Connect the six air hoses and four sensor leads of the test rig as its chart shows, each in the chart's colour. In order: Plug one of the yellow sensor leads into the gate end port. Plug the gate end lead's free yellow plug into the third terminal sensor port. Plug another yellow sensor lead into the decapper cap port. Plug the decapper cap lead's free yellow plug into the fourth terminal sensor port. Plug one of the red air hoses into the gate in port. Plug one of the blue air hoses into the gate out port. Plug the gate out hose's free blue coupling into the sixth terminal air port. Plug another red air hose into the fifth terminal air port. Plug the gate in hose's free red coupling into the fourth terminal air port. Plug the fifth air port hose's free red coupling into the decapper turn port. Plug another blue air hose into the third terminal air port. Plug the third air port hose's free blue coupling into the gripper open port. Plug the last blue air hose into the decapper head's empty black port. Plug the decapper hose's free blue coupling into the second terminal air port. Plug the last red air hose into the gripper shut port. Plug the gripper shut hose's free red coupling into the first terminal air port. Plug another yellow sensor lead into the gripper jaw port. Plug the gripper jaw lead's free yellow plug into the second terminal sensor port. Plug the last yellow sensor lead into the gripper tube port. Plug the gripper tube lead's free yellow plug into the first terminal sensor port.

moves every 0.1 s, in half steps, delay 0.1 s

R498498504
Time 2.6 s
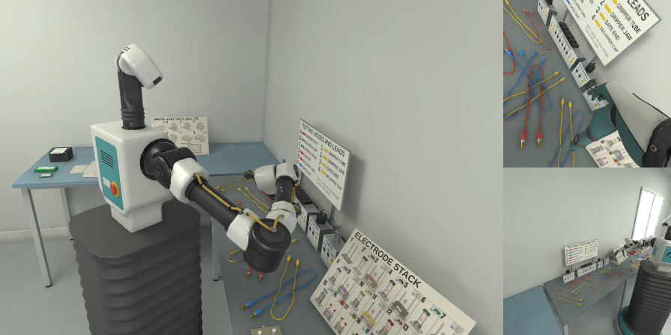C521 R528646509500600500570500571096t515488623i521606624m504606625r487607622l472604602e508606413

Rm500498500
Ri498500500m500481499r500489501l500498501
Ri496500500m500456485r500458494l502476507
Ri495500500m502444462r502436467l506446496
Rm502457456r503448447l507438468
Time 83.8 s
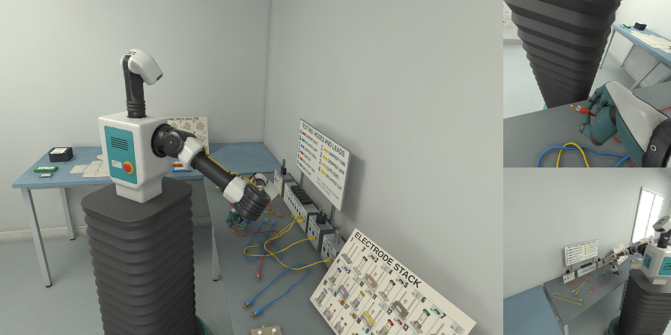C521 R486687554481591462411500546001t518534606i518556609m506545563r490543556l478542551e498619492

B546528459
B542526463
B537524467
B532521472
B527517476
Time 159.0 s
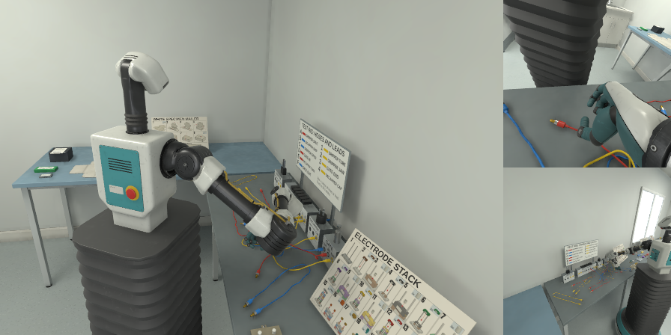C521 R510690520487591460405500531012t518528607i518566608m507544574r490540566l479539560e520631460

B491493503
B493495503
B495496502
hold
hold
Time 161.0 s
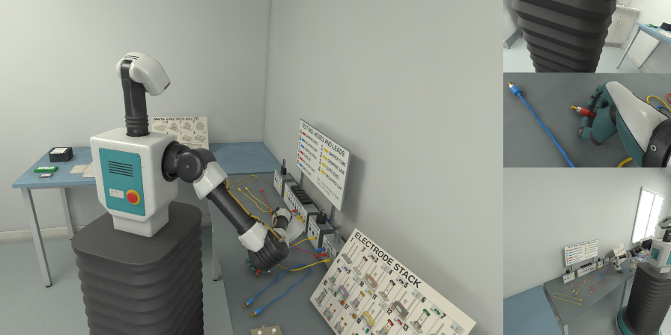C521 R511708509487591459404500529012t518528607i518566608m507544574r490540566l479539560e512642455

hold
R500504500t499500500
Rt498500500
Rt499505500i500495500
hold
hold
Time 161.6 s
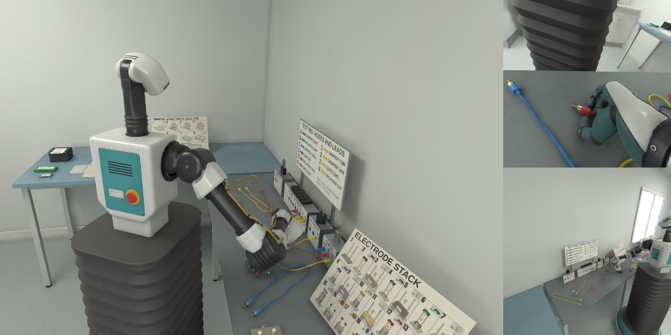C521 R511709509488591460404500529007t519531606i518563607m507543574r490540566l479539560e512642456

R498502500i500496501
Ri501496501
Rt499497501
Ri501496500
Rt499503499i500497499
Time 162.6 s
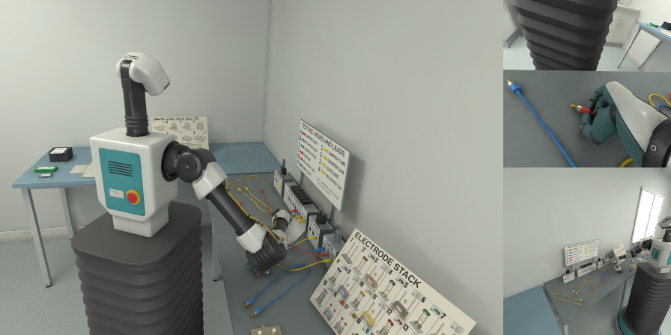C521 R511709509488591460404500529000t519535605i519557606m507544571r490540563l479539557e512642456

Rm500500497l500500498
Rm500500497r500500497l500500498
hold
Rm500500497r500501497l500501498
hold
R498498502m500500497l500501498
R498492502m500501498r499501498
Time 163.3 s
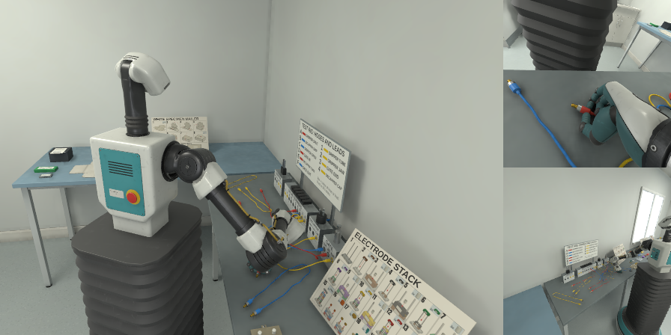C521 R511709509488591460404500529000t519536605i519557607m507544565r490541558l479541553e512642456

R496484502
R496476500t502518488i504482488m500501499l500501499
R498468500t502514492i503486492m500501498r500501499l500501499
R500458500t501510495i502490495r500501499
R510446502t501508496i502491496r500502499
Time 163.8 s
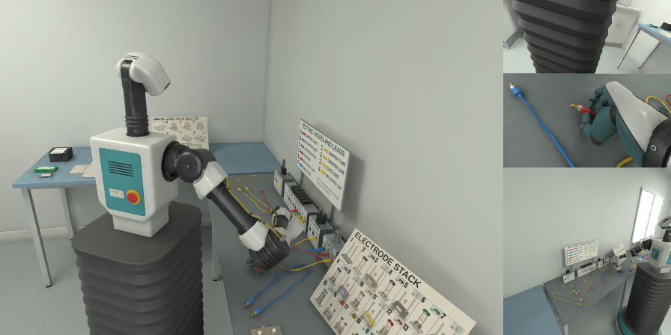C521 R511705509488591460404500529001t518535606i519557607m507545562r490542556l478542551e516637454

R524432501i502491495
R544434500t500510495i501490494m500500501
R566444500t501509495i501491494
R576462497500500500500
R572472499i502491495
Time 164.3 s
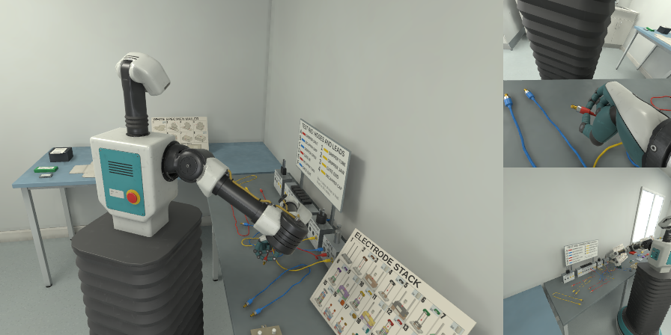C521 R521691509488591460404500529001t518535606i519557607m507545562r490543555l478542551e527620455

R560478498
R548482500
R530486499
R516492499
R506494500
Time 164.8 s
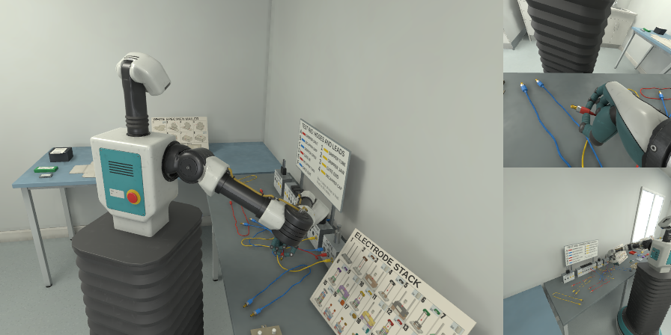C521 R533687508488591460404500529001t518535606i519557607m507545562r490543555l478542551e529619458

hold
hold
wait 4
R496496502
hold
hold
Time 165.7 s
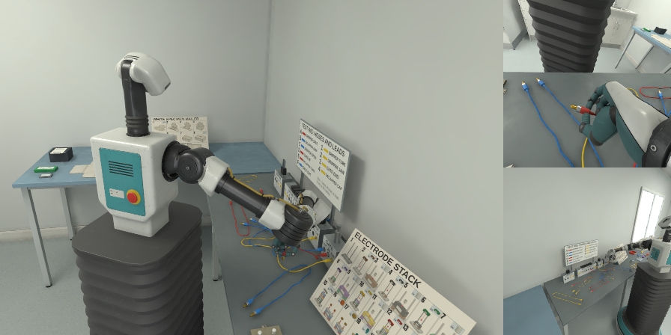C521 R534687508488591460404500529001t518535606i519557607m507545562r490543555l478542551e529620458

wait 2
B502502499
B506505497
B512510495
B517514494
B522517492
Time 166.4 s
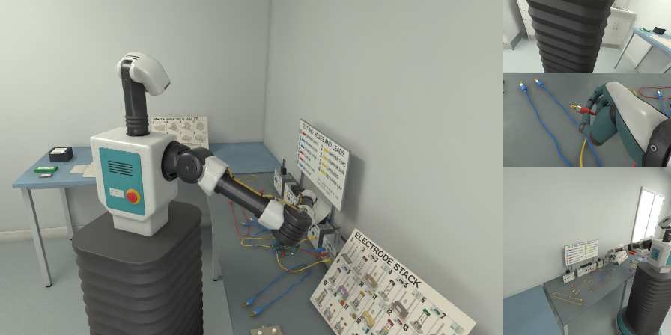C521 R533687510487591460404500530001t518535606i519557607m507545562r490543555l478542551e526620462

B526521490
R500498502 B531525488
B535528487
B539531485
B542534484
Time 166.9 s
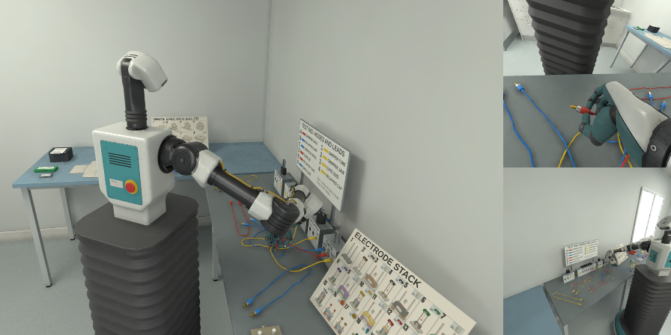C521 R527687524486591461406500533001t518535606i519557607m507545562r490543555l478542551e518620477

B545536482
B548538481
B550540480
B553542480
B555544479
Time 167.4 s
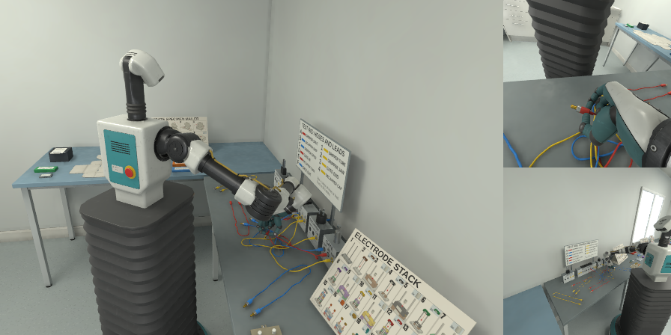C521 R518687546483591462408500540001t518535606i519557607m507545562r490543555l478542551e506620500

B555544479
B557545478
B558546477
B558546477
B557545478
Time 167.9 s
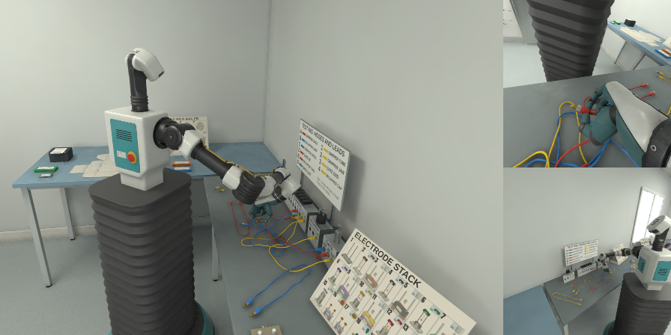C521 R510687574480591463412500547001t518535606i519557607m507545562r490543555l478542551e494620528

B556544479
B554543479
B553542479
B551541480
B547538482
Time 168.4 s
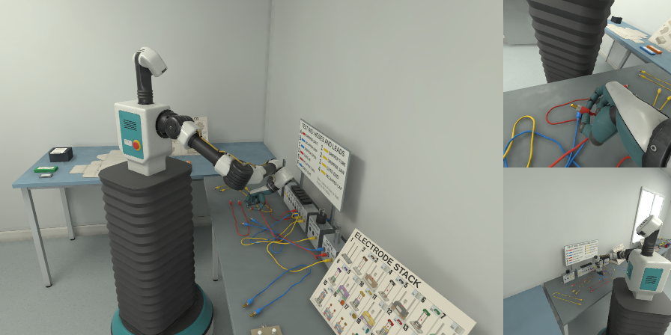C521 R504687603477591465416500554001t519535606i519557607m507545562r490543555l478542551e485620556

B545536483
B542533484
B538530485
B533527487
B530524488
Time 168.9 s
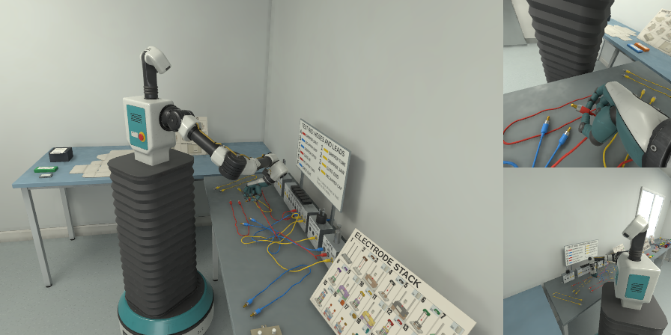C521 R502687622475591466419500558001t519535606i519557607m507545562r490543555l478542551e480620577

B525520490
B521517492
B516514494
Rt500510495i501490494 B511509496
Rt500513494i502488493r500500501 B506505497
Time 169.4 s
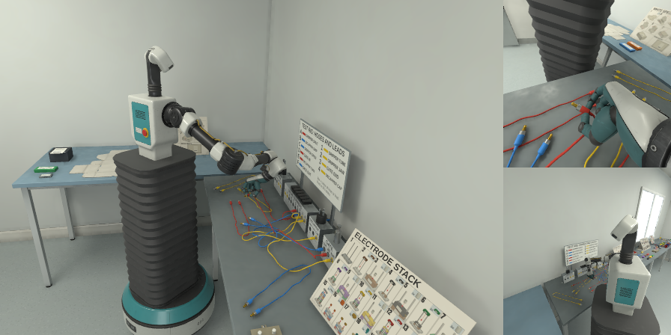C521 R501687633474591466421500561002t520534606i519557607m507545562r490543555l478542551e478620588

Rt500509496i502491495
hold
Rt499510495i502490494
Rt499509496i502491495
hold
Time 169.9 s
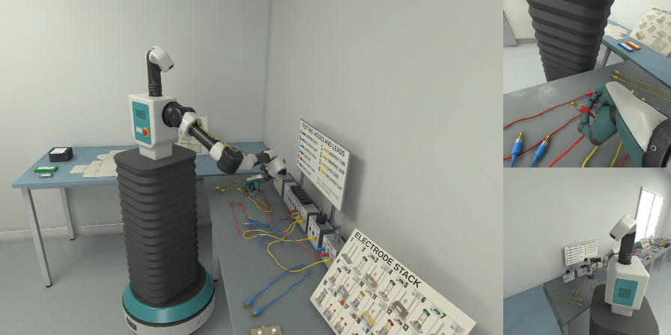C521 R500687633474591467421500561002t520534606i519557607m507545562r490543556l478542551e477620588

hold
hold
hold
R510496494496508500500
R522494489494518502500
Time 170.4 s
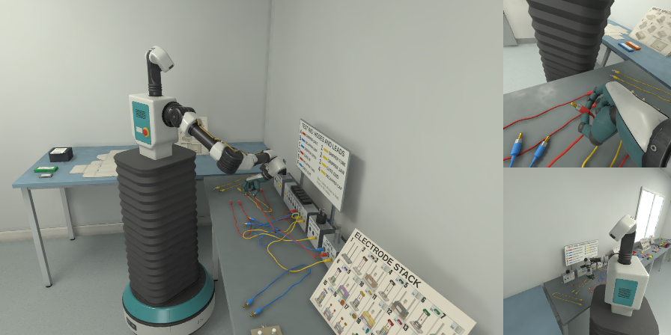C521 R500687633474591467421500561002t520534606i520557607m507545562r490543556l478542551e478620588

R532494487488534504500
R536496487484548507500
R538498491474560505500
R540500495466564501500
R538502501458564495500
